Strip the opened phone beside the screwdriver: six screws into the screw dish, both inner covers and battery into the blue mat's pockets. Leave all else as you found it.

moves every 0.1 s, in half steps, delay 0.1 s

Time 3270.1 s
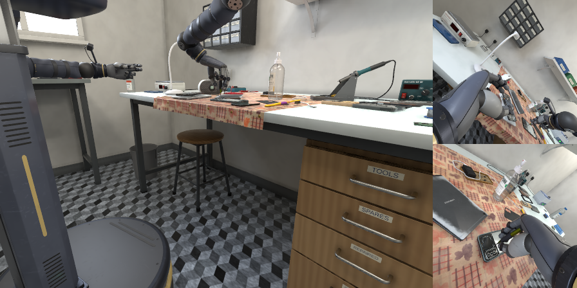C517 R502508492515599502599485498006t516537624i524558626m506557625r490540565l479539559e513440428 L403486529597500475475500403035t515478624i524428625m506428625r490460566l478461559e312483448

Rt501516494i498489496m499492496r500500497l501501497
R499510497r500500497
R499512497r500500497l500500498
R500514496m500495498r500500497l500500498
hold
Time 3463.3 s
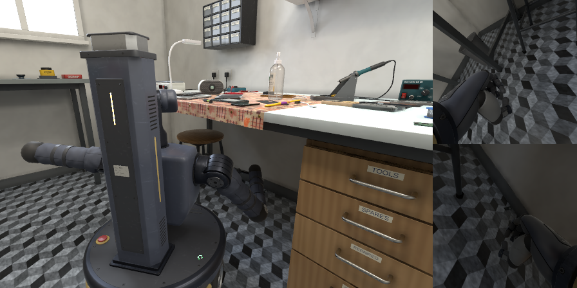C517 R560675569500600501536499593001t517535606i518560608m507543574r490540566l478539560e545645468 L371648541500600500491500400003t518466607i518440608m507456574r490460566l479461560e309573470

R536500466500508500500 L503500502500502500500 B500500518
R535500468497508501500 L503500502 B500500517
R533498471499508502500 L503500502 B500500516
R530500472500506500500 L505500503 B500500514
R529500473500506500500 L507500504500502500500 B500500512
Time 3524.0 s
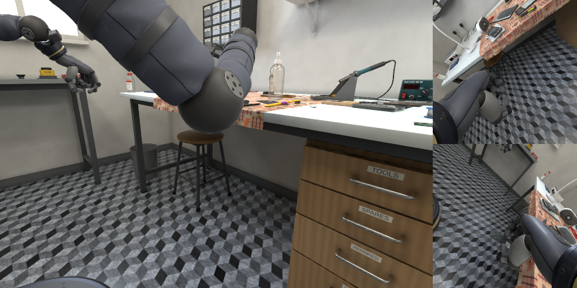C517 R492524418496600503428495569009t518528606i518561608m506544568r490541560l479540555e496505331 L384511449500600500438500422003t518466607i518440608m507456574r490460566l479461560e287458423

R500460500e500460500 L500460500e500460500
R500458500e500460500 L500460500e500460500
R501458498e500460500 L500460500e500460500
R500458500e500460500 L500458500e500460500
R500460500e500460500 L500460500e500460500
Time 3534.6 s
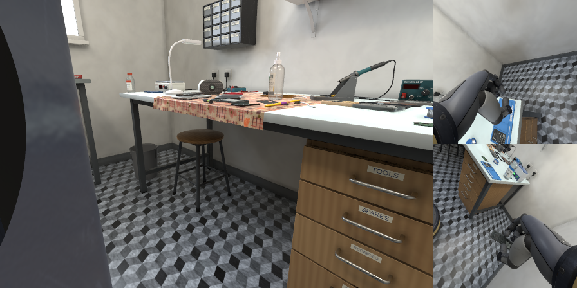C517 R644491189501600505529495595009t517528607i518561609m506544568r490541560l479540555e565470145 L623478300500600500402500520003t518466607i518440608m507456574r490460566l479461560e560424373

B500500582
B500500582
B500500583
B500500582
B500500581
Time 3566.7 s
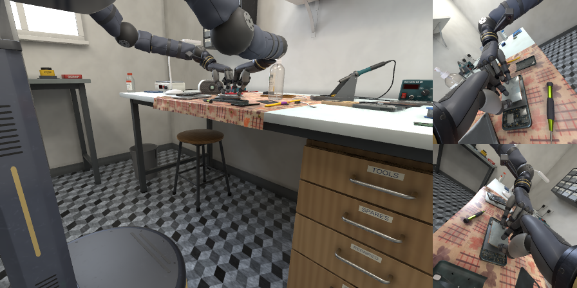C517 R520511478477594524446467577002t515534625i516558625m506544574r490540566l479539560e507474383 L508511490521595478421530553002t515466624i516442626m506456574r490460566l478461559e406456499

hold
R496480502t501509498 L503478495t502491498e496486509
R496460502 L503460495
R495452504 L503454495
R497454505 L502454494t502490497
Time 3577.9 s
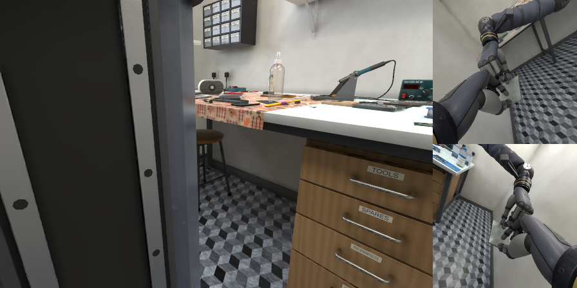C517 R564487139528594519586467540001t515535624i516558625m506544574r490540566l479539560e472470163 L579487148475595483566530569002t514465624i516442626m506456574r490460566l478461559e613444248

Rt502510497 B511500500
B511500500
Rt502510498 B510500500
B510500500
Rt502511498 B510500500
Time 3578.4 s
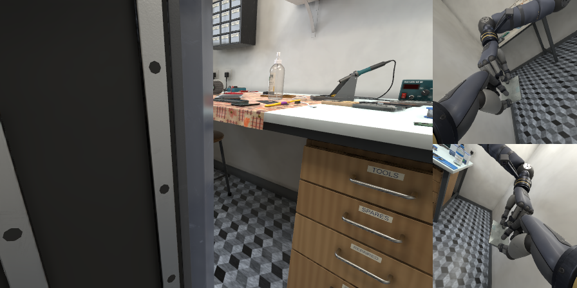C517 R568487134528594519586467540002t515534624i516558625m506544574r490540566l479539560e475470158 L582487143475595483566530569001t515465624i516442626m506456574r490460566l478461559e617444243

Rt502511497 B510500500
B510500500
Lt502491498 B510500500
B510500500
Rt502511497 B510500500
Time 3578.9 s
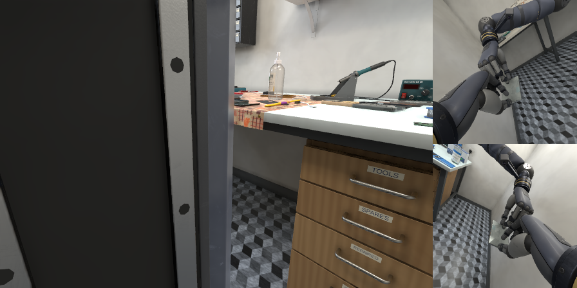C517 R571487129528594519586467540001t515535625i516558625m506544574r490540566l479539560e479470154 L585487138475595483566530569001t515465624i516442626m506456574r490460566l478461559e620444239

B509500500
B508500500
Rt502510497 B508500500
B508500500
B507500500
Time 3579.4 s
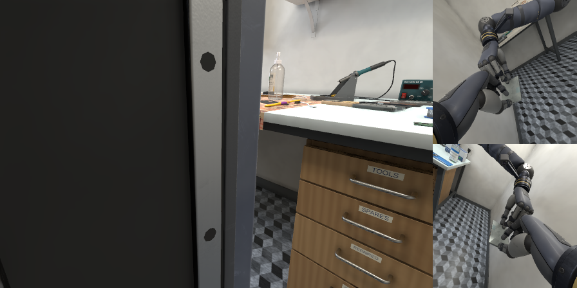C517 R574487125528594519586467540001t515535625i516558625m506544574r490540566l479539560e482470150 L588487134475595483566530569002t515466625i516442626m506456574r490460566l478461559e623444235

B507500500
Rt502509497 Lt503490497 B506500500
B506500500
B505500500
Lt502490496 B505500500
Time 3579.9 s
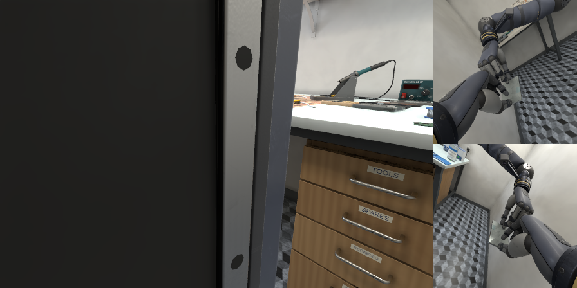C517 R576487122528594519586467540001t515535624i516558625m506544574r490540566l479539560e484470147 L590487131475595483566530569002t515466625i516442626m506456574r490460566l478461559e625444232

B504500500
Rt502509497 B503500500
Lt502490497 B503500500
hold
B502500500
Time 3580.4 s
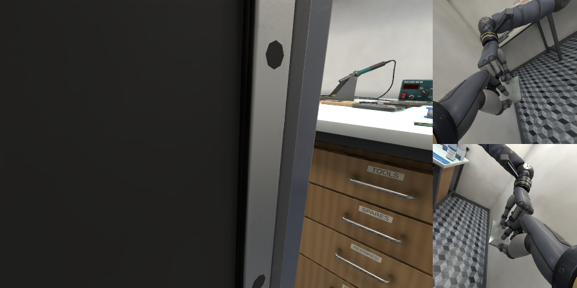C517 R577487120528594519586467540002t515535624i516558625m506544574r490540566l479539560e485470145 L592487129475595483566530569001t515465624i516442626m506456574r490460566l478461559e626444230

hold
hold
B508500500
B522500500
B537500500
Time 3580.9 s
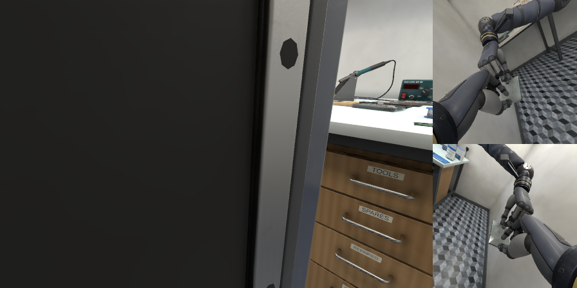C517 R578487119528594518586467540002t515534624i516558625m506544574r490540566l479539560e486470143 L592487128475595483566530569001t515465624i516442626m506456574r490460566l478461559e627444229

Rt503510497 B547500500
Lt502489498 B552500500
B550500501
B542500501
Rt502511497 Lt502490497 B529500500
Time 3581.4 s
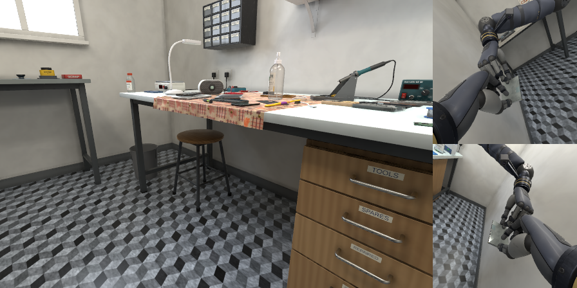C517 R593488098528594519586467540002t515534624i516558625m506544574r490540566l479539560e500470123 L607488107475595484566530569001t515465625i516442626m506456574r490460566l478461559e642444209

B513500500
B502500503
B498500508
Lt502491497 B499500515
B500500521
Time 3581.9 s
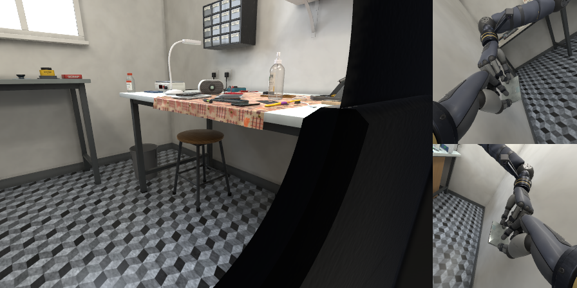C517 R598487093528594519585467541001t515535624i516558625m506544574r490540566l479539560e506470117 L612487103475595483566530569001t515465625i516442626m506456574r490460566l478461559e646444204

L500502496 B500500527
R507498504 B500500533
B500500539
R505496508 B500500544
Rt501510498 L497498498499498502500 B500500549
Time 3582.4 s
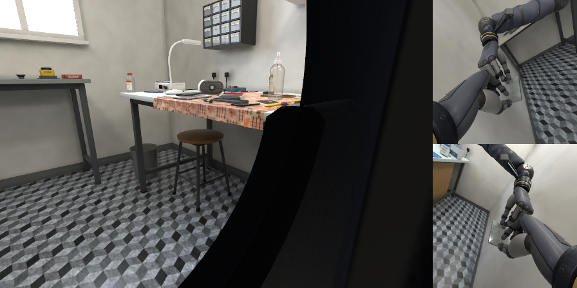C517 R612487103525594522580467550001t515535624i516558625m506544574r490540566l479539560e518470116 L625487113477595480557530576002t515466625i516442626m506456574r490460566l478461559e647444218

B500500554
B500500559
Rt502509497 B500500564
R503494507 L496498500 B500500567
L496498500 B500500570
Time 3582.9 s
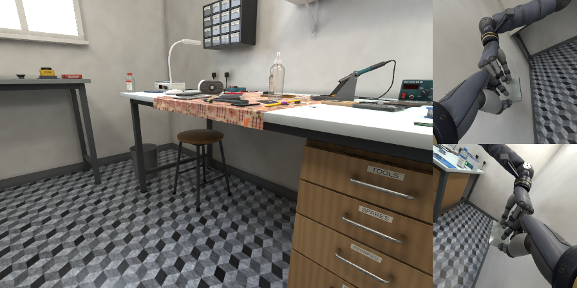C517 R636488125520594527567467566001t514535625i516558625m506544574r490540566l479539560e540470117 L646487138482595476539530587002t515466625i516442626m506456574r490460566l478461559e645444245

R503496507 Lt502490497 B500500574
B500500577
B500500579
Rt502509497 B500500580
B500500582
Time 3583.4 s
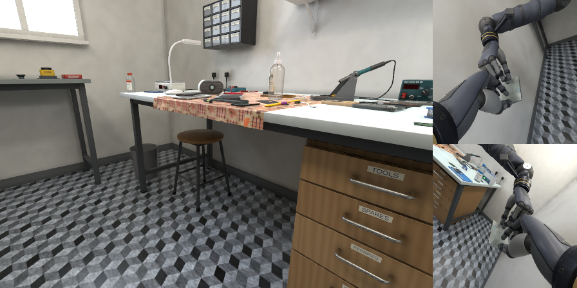C517 R658488161511594531546467583001t514535625i516558625m506544574r490540566l479539560e569470126 L664487177489595471512530595002t515465625i516442626m506456574r490460566l478461559e633444279

B500500583
Lt502490496 B500500584
B500500583
Rt503509497 L498498496 B500500583
B500500582
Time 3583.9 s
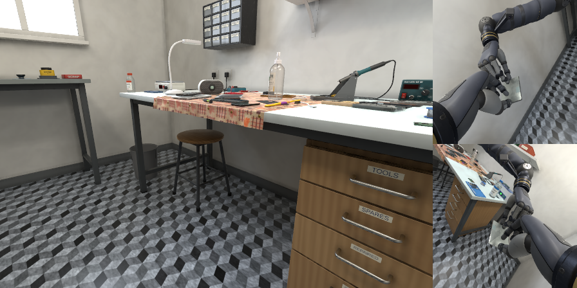C517 R670488207501594533517467593002t514534625i516558625m506544574r490540566l479539560e596470146 L671487224499595469482530594001t515465624i516442626m506456574r490460566l478461559e608444310

B500500581
Lt502491498 B500500578
B500500576
Lt503491498 B500500573
B500500570
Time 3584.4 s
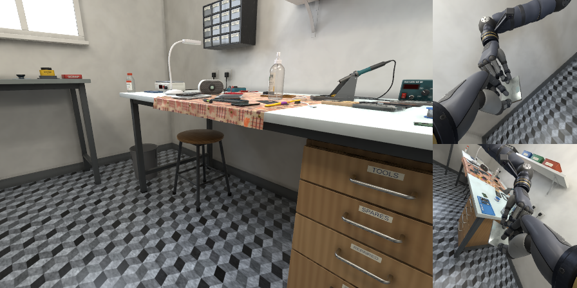C517 R667487252491594532488467594002t515534624i516558625m506544574r490540566l479539560e615470171 L663487269508595471454530584001t515465624i516442626m506456574r490460566l478461559e577445332

Rt502510497 L500498493 B500500566
B500500562
B500500557
B500500553
B500500548
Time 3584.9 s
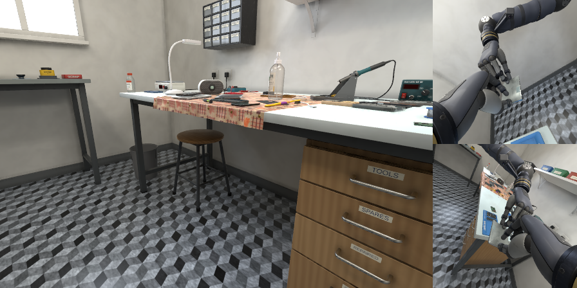C517 R654487287483594529465467588002t515534624i516558625m506544574r490540566l479539560e624470196 L646487302515595474435530570001t515465625i516442626m506456574r490460566l478461559e547445342

L503496492 B500500543
Lt502490497 B500500537
R499498502 B500500531
L503498492 B500500525
Rt502511497 B500500519
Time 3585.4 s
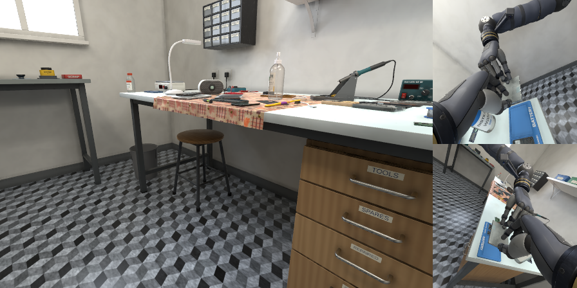C517 R642488307479594526452467581002t515535624i516558625m506544574r490540566l479539560e627470212 L632487320519595476424530558001t515465625i516442626m506456574r490460566l478461559e527444344

R496496502 B500500513
R497496501 L504498493 B500500507
hold
Rt501510498
hold
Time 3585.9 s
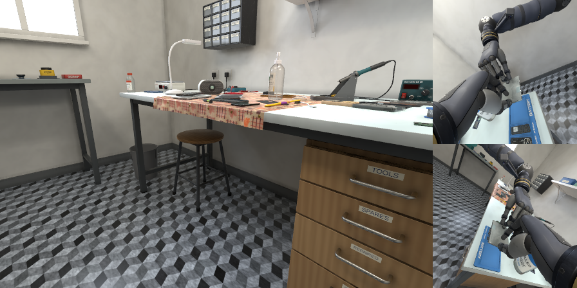C517 R638488312478594525448467579001t515535624i516558625m506544574r490540566l479539560e627470217 L627487325520595477422530555001t515465625i516442626m506456574r490460566l478461559e522445344

hold
Rt502510497 Lt501490498
hold
hold
Rt502509497 Lt502490497
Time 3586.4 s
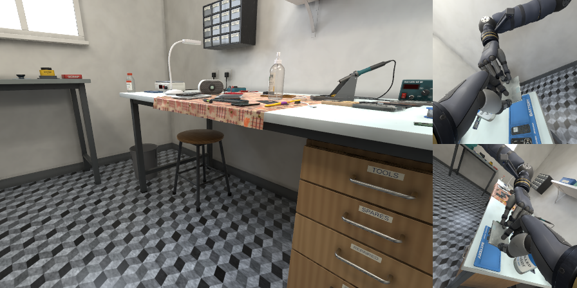C517 R638488312478594525448467579000t515536625i516558625m506544574r490540566l479539560e627470216 L627487325520595477422530555001t514465625i516442626m506456574r490460566l478461559e522445344

hold
Rt502508497 Lt503490497
R497504505 L505504496
R499516509 L507516500
R502524511 L509526501
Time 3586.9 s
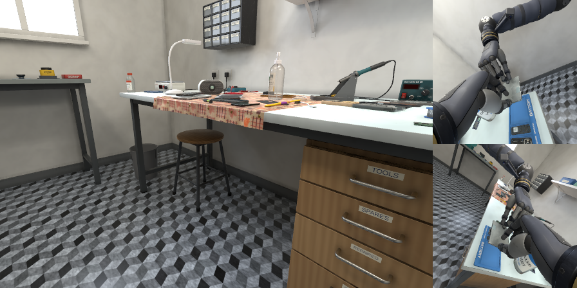C517 R639489312478594525448467579001t514535625i516558625m506544574r490540566l479539560e627470217 L628488325520595477422530555001t515465625i516442626m506456574r490460566l478461559e523445344

R504528512 L511528502
R504528512 L509528504
R502526511t503509497 L509528504t503491497
R502526511 L511528502
R504526512 L511528502
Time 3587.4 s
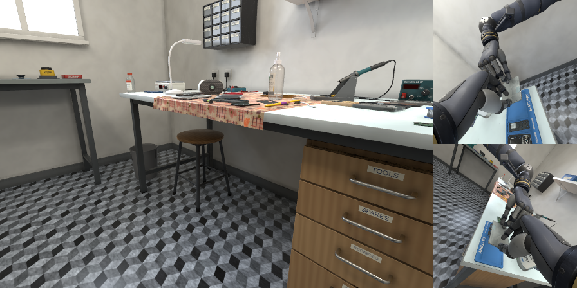C517 R641497314477594525448467579001t515535624i516558625m506544574r490540566l479539560e626470219 L630497327520595477422530555001t515465625i516442626m506456574r490460566l478461559e526448341

R504526512t502509498 L511528502500502500500
R502528511 L509528504
R502528511 L509528504t502492497
R503526514 L509528504
R503526514 L511528502
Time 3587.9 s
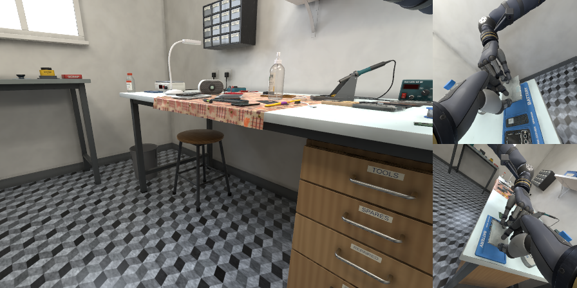C517 R643505316477594525448467579001t515535625i516558625m506544574r490540566l479539560e625469222 L631505329520595477422529556000t516465624i516442626m506456574r490460566l478461559e530452337

R504526512 L511528502t501492497
R504526512 L511528502
R502526511 L509528504
R501520510 L509520501
R500508507t501509497 L507508497
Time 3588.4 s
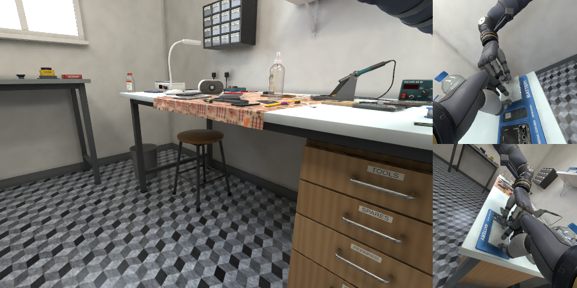C517 R644513318477594525448467579001t515535625i516558625m506544574r490540566l479539560e625467226 L633513331520595477422529556001t515465624i516442626m506456574r490460566l478461559e536454332

Lt502491498
hold
hold
hold
R495500504 L502500497
R495502504 L502502497
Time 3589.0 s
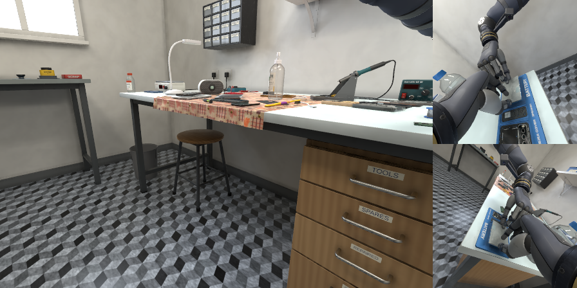C517 R645514318478594525448467579001t515535624i516558625m506544574r490540566l479539560e625467227 L634514331520595477422529556002t515465624i516442626m506456574r490460566l478461559e537454331

R495502504t502508498 L503502495
R497502505 L503502495t502491498
R497502505 L503504495
R495502504 L503504495
R495502504 L503502495
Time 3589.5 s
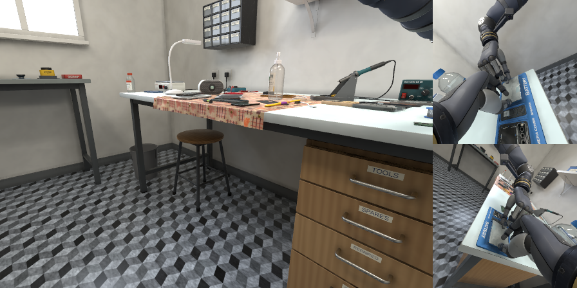C517 R645515319478594525448467579001t515535625i516558625m506544574r490540566l479539560e625467228 L634515331520595477422529556000t515465625i516442626m506456574r490460566l478461559e537454331

R495504504 L503502495
hold
Lt502492498
hold
hold
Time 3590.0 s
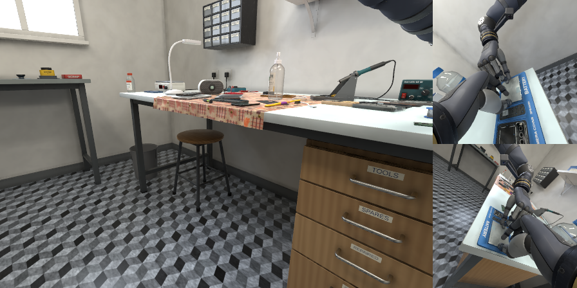C517 R645516319478594525448467579001t515535625i516558625m506544574r490540566l479539560e624467228 L634516331520595477422529556001t515465625i516442626m506456574r490460566l478461559e538455330

R498498503t502508497
R499498502 L502498497
R499500502 L501500498
R500500500 L501500498
Rt501506498 L501500498t502494498
R500498500t501505499 L500500500
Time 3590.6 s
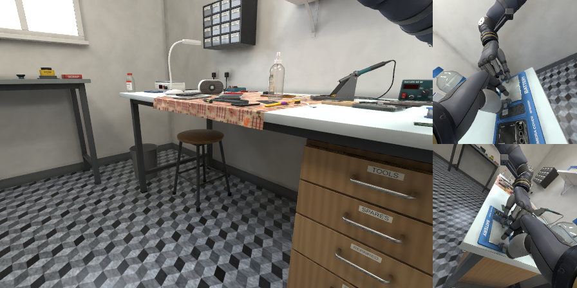C517 R645517318478594525448467579000t516537623i516558625m506544574r490540566l479539560e625466228 L633517332520595477422529556000t515463625i516442626m506456574r490460566l478461559e538455330

R500498500t501504499 L499498502
R501498498 L499498502t501496498
R502496497t501503500 L496494502t501498499
R503492495t500502500 L495492504
R503488495t500499500 L495488504t500501500
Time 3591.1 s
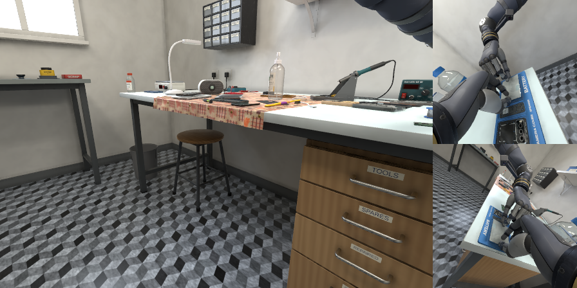C517 R646516317477594525448466579000t516540623i516558625m506544574r490540566l479539560e625466227 L633516332520595477422530556000t516460623i516442626m506456574r490460566l478461559e537455330

R503482495t499496501 L497482505t499504501e489490514
R506470494t499495501 L496470507e484486521
R507454493 L493454507t499504501e479482525
R507430493 L491430506e473474530
R506410490 L490410508e470466535
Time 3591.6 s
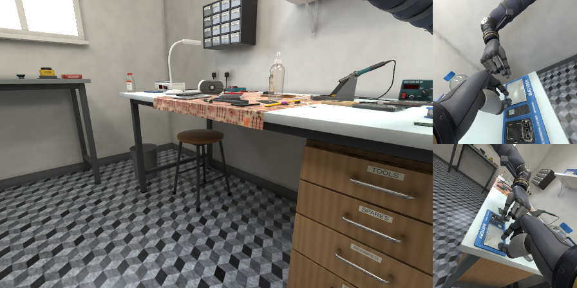C517 R647507316477594525448466579000t515536624i516558625m506544574r490540566l479539560e626467224 L631507334520595477422530556000t516464624i516442626m506456574r490460566l478461559e533452335

R509402489 L491402511e473462535
R509402489 L491404511e478460531
R509402489 L491402511e483458527
R508410491 L492410509e484460521
R504446493 L495444504e492474512
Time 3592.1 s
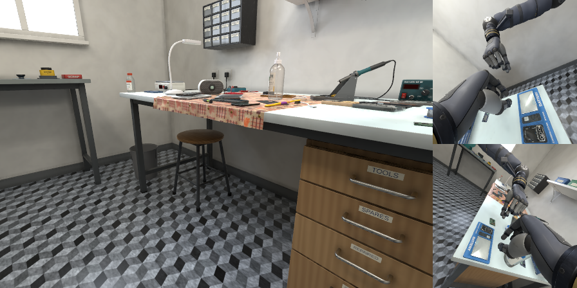C517 R650480313478594526448466579001t515535624i516558625m506544574r490540566l479539560e632463221 L629480337520595477422530556001t516465624i516442626m506456574r490460566l478461559e526441344

R501482498 L497482501
hold
hold
hold
hold
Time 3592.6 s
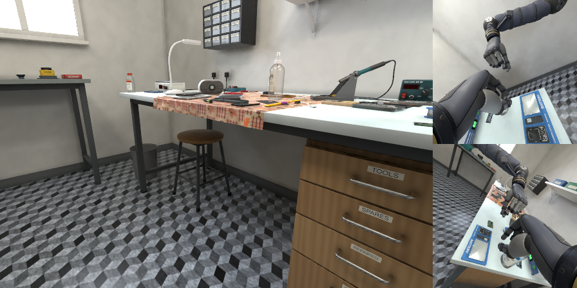C517 R650476313477594525448466579001t515535624i516558625m506544574r490540566l479539560e634461221 L628476337520595477422530556001t516465624i516442626m506456574r490460566l478461559e525438346

R498498499
hold
hold
hold
R515502458497510498500t500491500i499509500 L468500501501484503500t500509500i499491500
R533504416496518495500t500482500i499517500 L436498504501470506500t500517500i499483500
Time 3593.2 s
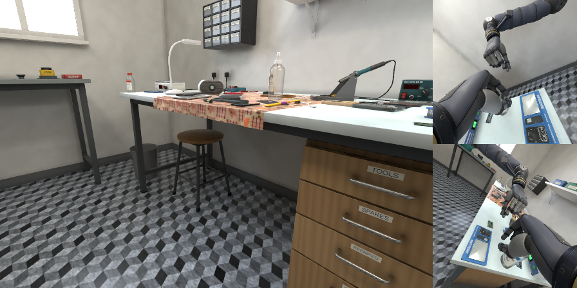C517 R650476312477594525448466579001t515535624i516558625m506544574r490540566l479539560e634461221 L628476337520595477422530556001t516465624i516442626m506456574r490460566l478461559e526438345

R539504399494520494500t500475500i499524500 L421496501502464508500t500524500i499476500
R538502401494520494500t500480500i500520500 L422496500501464510500t499526500i499473500
R541506403494520494500 L425498502501464510500t500527500i500473499
R542508406493518496500 L427500503502464508500t500524499i500477498
R540506404493518496500i500501500 L427498503500466507500e416466505
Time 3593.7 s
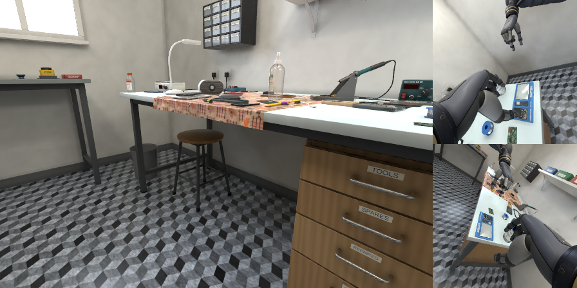C517 R661477287487596524462473589040t515509625i515585625m506544574r490540566l479539560e635467198 L609475339519597485407522528050t515497625i515408626m506456574r490460566l478461559e499434352

R537504402494520494500 L425496502499466509500
R533506400493520493500 L425496502501464510500
R529508400492520495500 L425498502501464510500
R523508398492522495500 L427500503499464509500
R516508398493522493500 L426500505501464510500
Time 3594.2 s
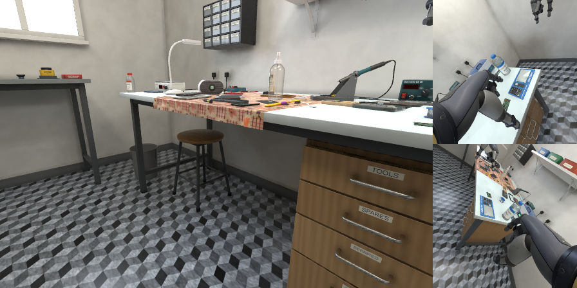C517 R671479259497598520479480596042t515508624i515586625m506544574r490540566l479539560e633468174 L588475340515599492401515495072t515512623i515394624m506456574r490460566l478461559e477427351

R507510397493522493500 L426498505501464510500
R499510397492522495500e451500421 L427498503502464508500
R492512397493522496500 L427498503502464508500
R482514398493520496500 L426498505501464510500
R474514400492520495500 L426500505501464510500
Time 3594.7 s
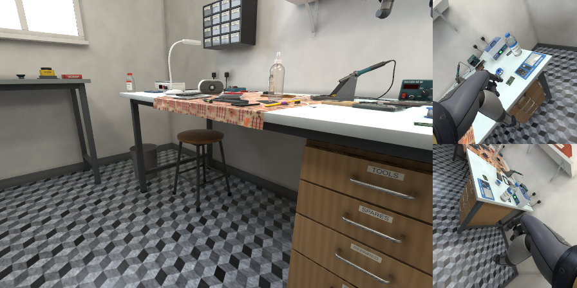C517 R673482230506599513499487599042t515508624i515586625m506544574r490540566l479539560e620467151 L567475341509600498408508461072t515512623i515394624m506456574r490460566l478461559e460422346

R468514401492520495500 L427500503501464510500
R460514403492520495500 L427498503501466510500
R452516408493520496500e398518470 L433498504501468510500
R448518412493518496500e390518479 L460500503501480506500
R444518414493518496500e387512484 L487502501
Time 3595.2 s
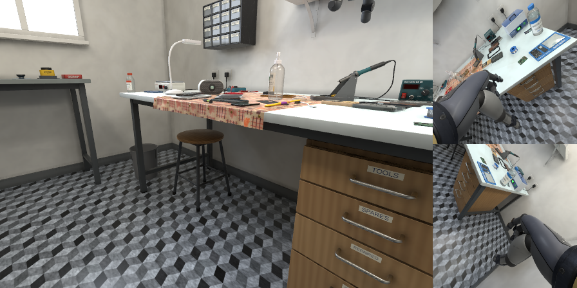C517 R663485203514599505518493598042t515508624i515586625m506544574r490540566l479539560e595470136 L546474342501600500426501433072t515512623i515394624m506456574r490460566l478461559e448416339

R440518416493518496500
R437518417493518496500
R437518417493518496500
R437518417493518496500
R437516417493518496500
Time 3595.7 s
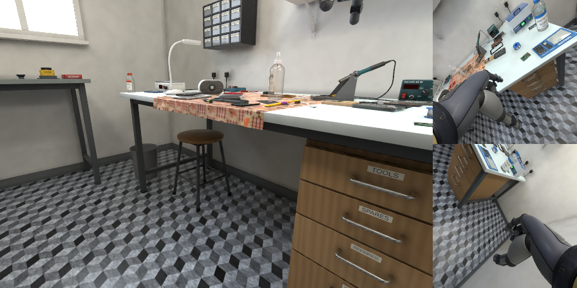C517 R647490179519598496535497594042t515508624i515586625m506544574r490540566l479539560e563470134 L545474342500600501427501431072t515512623i515394624m506456574r490460566l478461559e447415338

R436516418493518496500
R438518419493518496500e400480538
R443516423496518495500e415482540
R464510453497510498500e450488525
hold
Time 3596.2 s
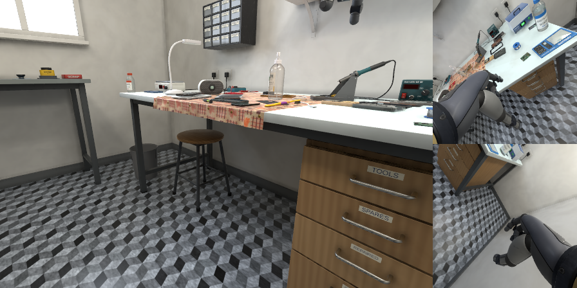C517 R630494156523597488550499586042t515508624i515586625m506544574r490540566l479539560e534465143 L545474342500600501427501431072t515512623i515394624m506456574r490460566l478461559e447416338

R503502499
hold
R500500500
hold
B500500502
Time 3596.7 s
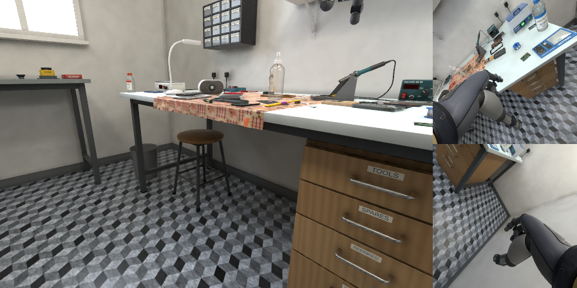C517 R628495154522596486551500586042t515508624i515586625m506544574r490540566l479539560e532464143 L545474342500600501427501431072t515512623i515394624m506456574r490460566l478461559e447416338

B500500507
B500500515
B500500524
L498498499 B500500531
R501498503 B500500538
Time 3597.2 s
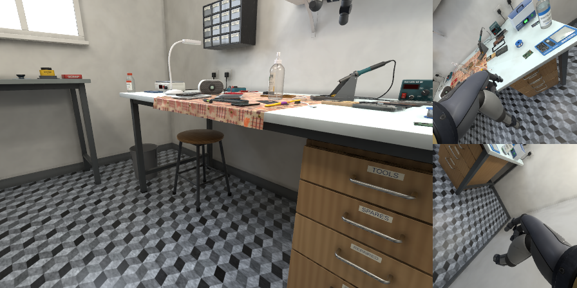C517 R631495158523597487548500588042t515508624i515586625m506544574r490540566l479539560e535464144 L540474343500600501430500428072t515512623i515394624m506456574r490460566l478461559e442416335

L497500501 B500500545
B500500551
B500500557
R500500500 L500500500500498500500 B500500562
B500500567
